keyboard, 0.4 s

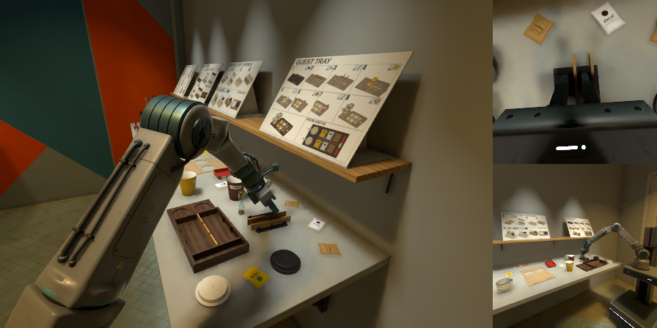R 107 458 722, 53 82 21, 37 0 -93, 21. Base. Camera 1264, 1 37 93, 100 -2 0

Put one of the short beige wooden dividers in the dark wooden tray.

> a1 f19 s1
